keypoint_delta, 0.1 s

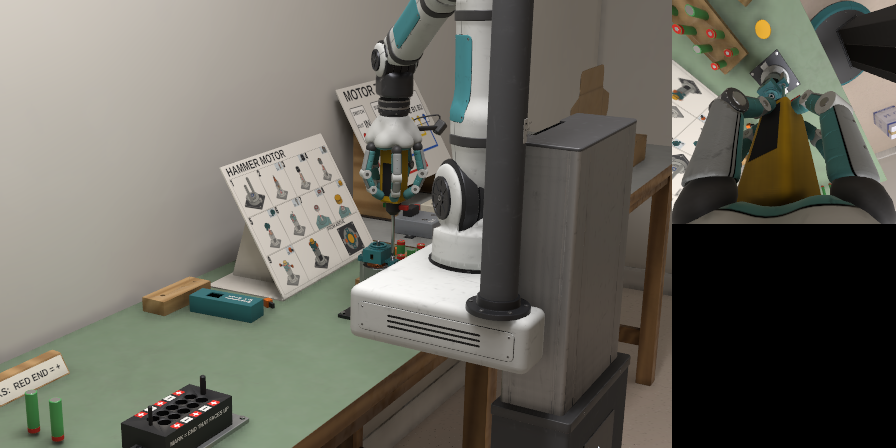R 110 489 1937, 0 100 0, -53 0 -85, 38, tips 0 -29 145, 25 -9 145, 15 22 145, -15 22 145, -25 -8 145. Base. Camera 1594, 0 27 96, 100 0 0

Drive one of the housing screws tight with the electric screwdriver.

R500506499493500488509500514t500544466i449515445m479455455r521454455l551516443 B500500500
